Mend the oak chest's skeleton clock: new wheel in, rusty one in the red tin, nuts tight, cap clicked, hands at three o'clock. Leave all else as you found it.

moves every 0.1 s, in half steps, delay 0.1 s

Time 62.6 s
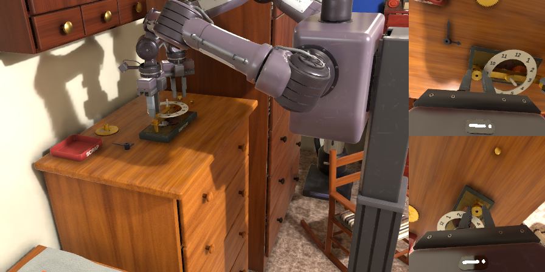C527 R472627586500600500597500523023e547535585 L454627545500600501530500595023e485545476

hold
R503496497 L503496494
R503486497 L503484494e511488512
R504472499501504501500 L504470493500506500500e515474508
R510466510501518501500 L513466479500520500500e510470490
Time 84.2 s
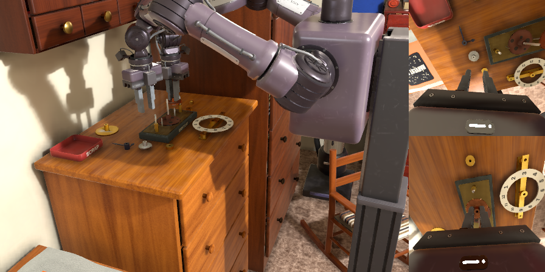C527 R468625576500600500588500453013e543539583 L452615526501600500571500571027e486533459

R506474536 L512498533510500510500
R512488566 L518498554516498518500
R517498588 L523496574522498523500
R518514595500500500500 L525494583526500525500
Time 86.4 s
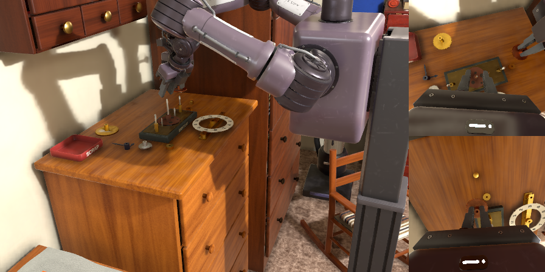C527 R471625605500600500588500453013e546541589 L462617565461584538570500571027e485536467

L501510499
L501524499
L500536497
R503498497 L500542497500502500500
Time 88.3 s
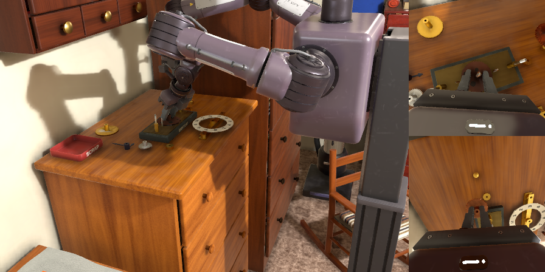C527 R471625605500600500588500453013e546542588 L462638565461584538571500571027e481549470

hold
hold
L503498497500500500472
hold
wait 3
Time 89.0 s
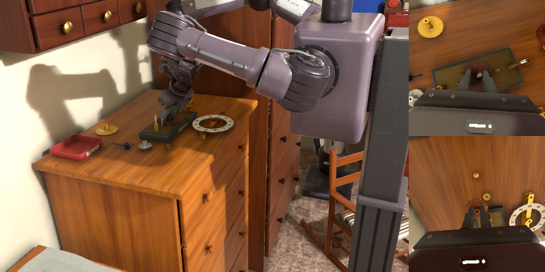C527 R471625605500600500588500453013e546542589 L461638565461584538571500571027e481549470

hold
hold
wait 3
L499484496
L499468496
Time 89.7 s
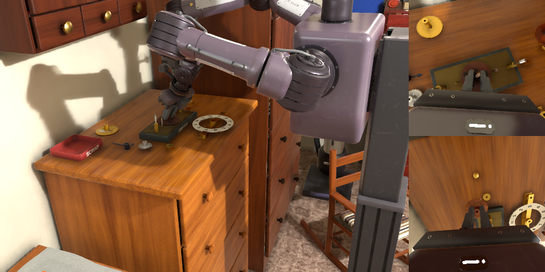C527 R471625605500600500588500453013e546542589 L462638566462584538571500571014e481549470

L499448496e507474496
L499436496e510468493
L499430496e509470492
L499432496e509474492
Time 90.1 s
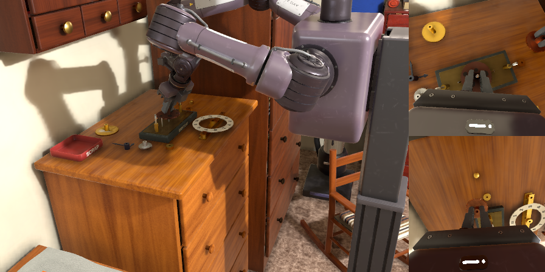C527 R471625605500600500588500453013e546541589 L462630566462584538571500571014e482545469

L497428494e509474492
L496430493e509476492
L485440487e505482487
L470454479e499490482
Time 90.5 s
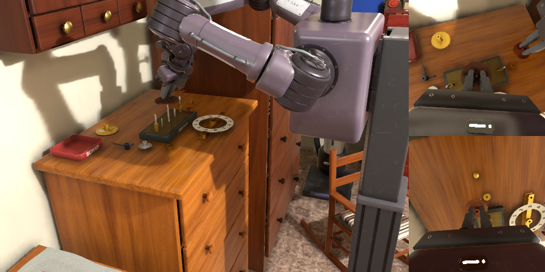C527 R471625605500600500588500453013e546541589 L461617565462584538571500571014e484539467

L452480469e492502474
L431502461e487512468
L417512455e483520464
L413516450e483522464
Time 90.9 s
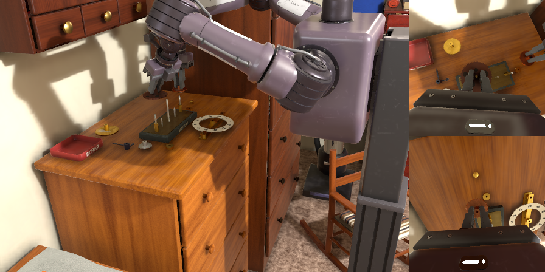C527 R471625605500600500588500453013e546542588 L451612559461584538570500571014e483538460

L413516447e484522468
L414516449e487522474
L414518449e488522481
L413522450e488528487
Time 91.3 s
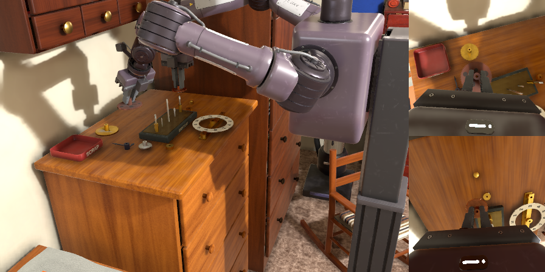C527 R471625604500600500588500453013e546541589 L431616549462584538571500571014e479542451

L414526452e487530495
L414530452e489530502
L415528453e488532508
L420528452e490532515
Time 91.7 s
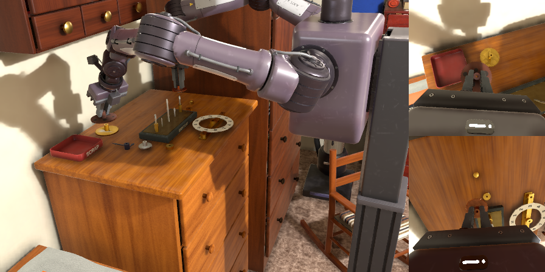C527 R471625605500600500588500453013e546541589 L411623538462584538571500571014e477547448

L428524455
L440522465
L464522479
L486522491
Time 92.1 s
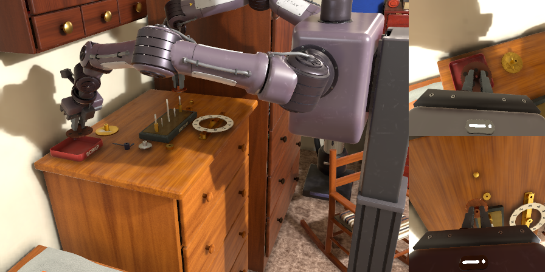C527 R471625604500600500588500453013e546541589 L394629528462584538571500571014e475554450

L500510497
hold
hold
L504496499
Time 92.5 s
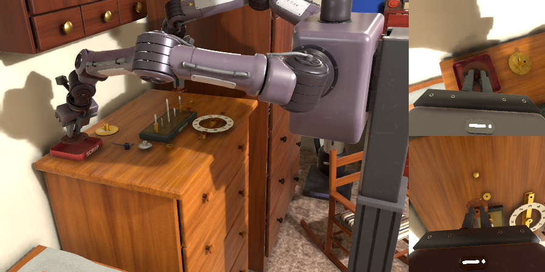C527 R471625604500600500588500453013e546541589 L392633527461584538571500571014e475556450

L504498499
L510504496
L517512492
L516522491
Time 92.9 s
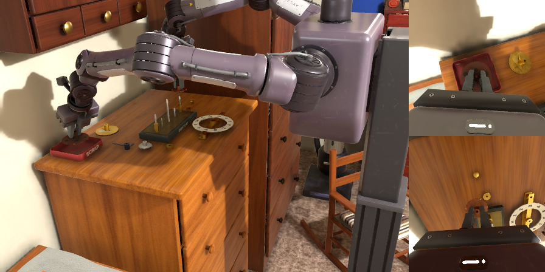C527 R471625605500600500588500453013e546541589 L393634527461584538570500571014e475556450

L510532493
L506534497
L504530499
L503518500
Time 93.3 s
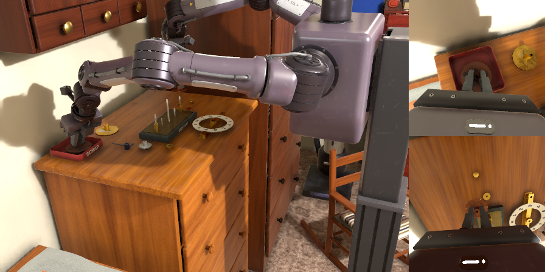C527 R471625604500600500588500453013e546541589 L394641526461584538570500571014e474559448

L506508500
L506500500
hold
hold
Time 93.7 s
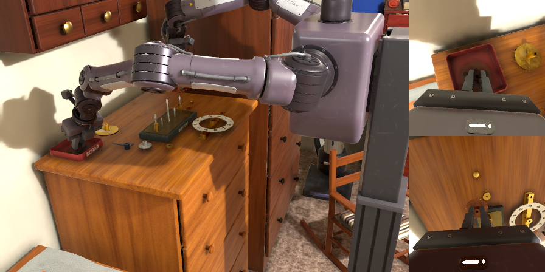C527 R471625604500600500588500453013e546541589 L395643526461584538570500571014e474561448

hold
L504494499
hold
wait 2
L503500500500500500514
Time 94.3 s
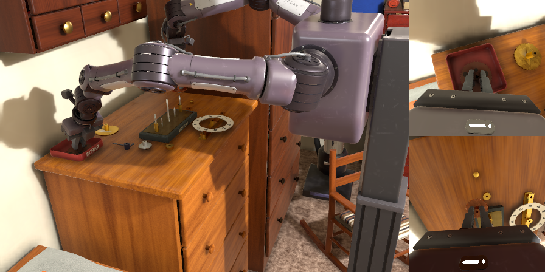C527 R471625604500600500588500453013e546541589 L395643526461584538571500571014e474561448

hold
hold
hold
hold
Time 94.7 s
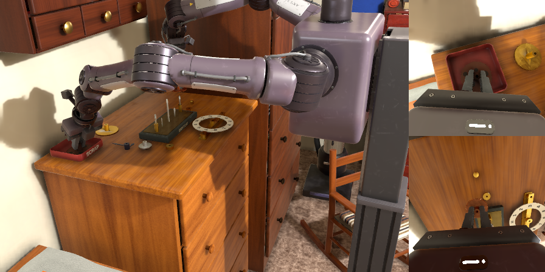C527 R471625604500600500588500453013e546541589 L395643526462584538571500571016e474561449

hold
hold
L503488497
L501474499
L504460504
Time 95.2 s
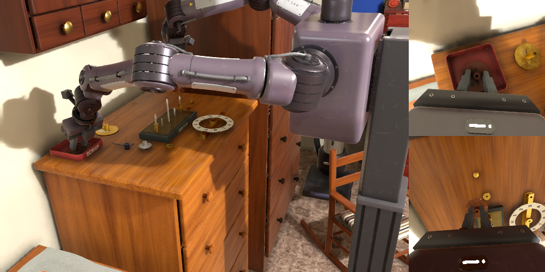C527 R471625604500600500588500453013e546541589 L395643526462584538571500571028e474561448

L508452512
L516458532
L525468553
L531480575
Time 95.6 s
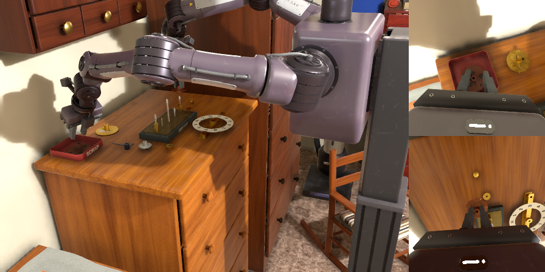C527 R471625604500600500588500453013e546541589 L396634529461584538571500571028e475557450

L536486589e511504580
L539496595e518506587
L539498595
L537504581
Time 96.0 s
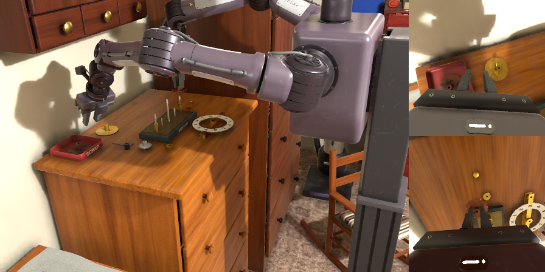C527 R471625605500600500588500453013e546541589 L402631548462584538571500571028e477556464

L529506563
L517514536
L511518515
L506514500
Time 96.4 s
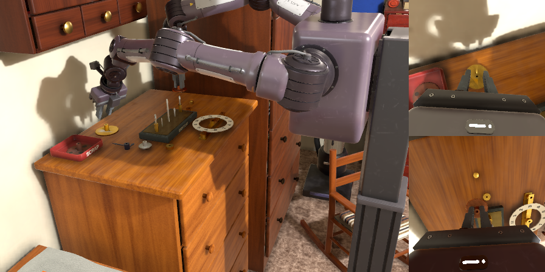C527 R471625605500600500588500453013e546541589 L408633563462584538571500571028e481560477

L503504497
hold
hold
hold
hold
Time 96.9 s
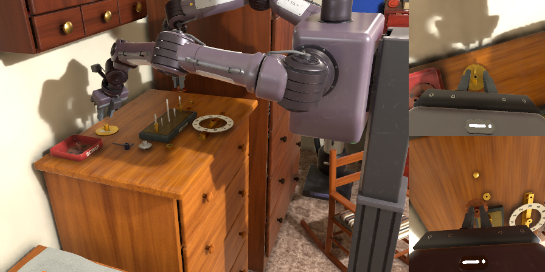C527 R471625605500600500588500453013e546541589 L408635564462584538571500571028e481561478

hold
L504498493
hold
L504498496
hold
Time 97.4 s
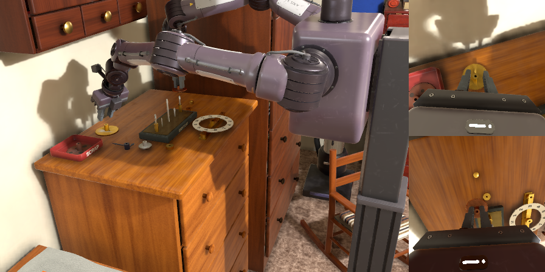C527 R471625605500600500588500453013e546541589 L408635564462584538571500571028e480561477

hold
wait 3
L502508496501500501500
L502518496
L502528496
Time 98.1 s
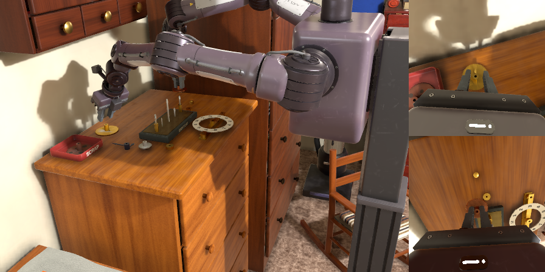C527 R471625605500600500588500453013e546541589 L408637564461584538571500571028e480562477

L502534496
L502532496
L503522497
L504510496
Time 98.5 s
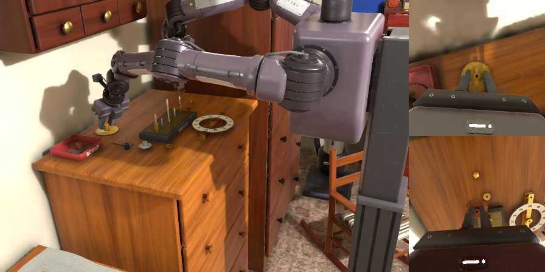C527 R471625605500600500588500453013e546541589 L408644563461584539571500571028e480566478

L504502496
hold
hold
L504498496500500500472
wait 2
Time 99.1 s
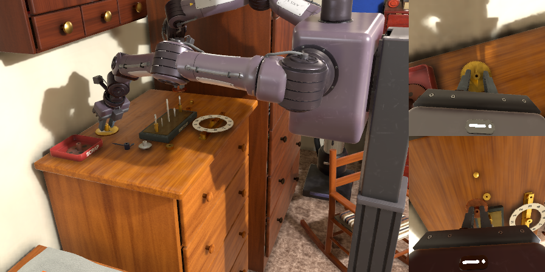C527 R471625605500600500588500453013e546541589 L408645563461584539571500571028e480567478

hold
hold
hold
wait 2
L506484497
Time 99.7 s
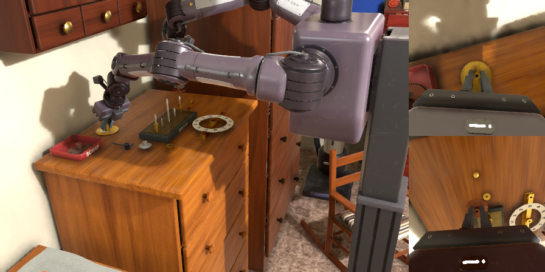C527 R471625605500600500588500453013e546541589 L408644563461584539571500571015e480567478

L510468496
L527452497e500466492
L545444496
L568440497
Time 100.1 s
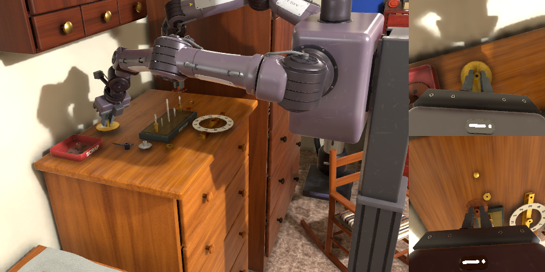C527 R471625605500600500588500453013e546541589 L410639564461584539571500571015e479562475

L584440499
L589442499
L591442500e508458485
L591442500e510458490
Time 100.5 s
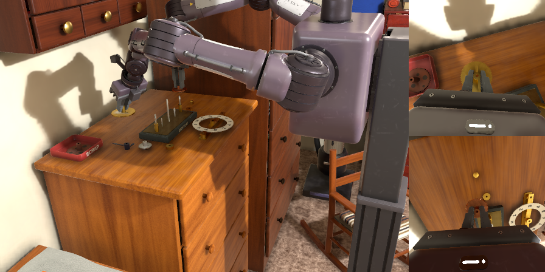C527 R471625605500600500588500453013e546541589 L426626564461583539570500571015e479552467

L593444501e512464495
L599456501e511472498
L599468501e511478503
L588482500e510484510
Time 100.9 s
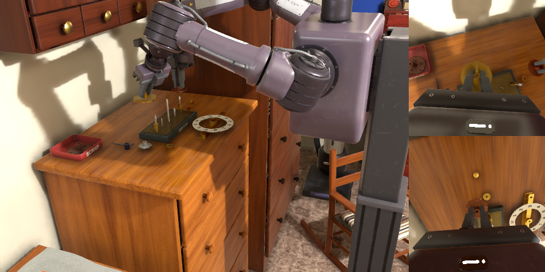C527 R471625605500600500588500453013e546541589 L447615564461584539571500571015e481543464

L569496501e507492513
L543508499
L520516498
L509510497
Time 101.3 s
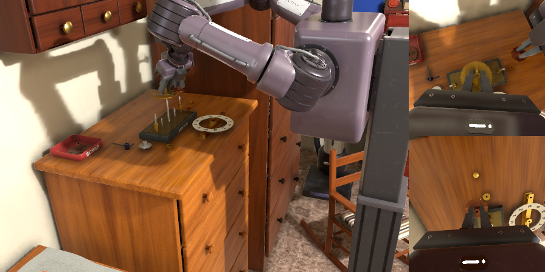C527 R471625605500600500588500453013e546541589 L461614565461584539571500571015e483540466

L503502497
hold
hold
hold
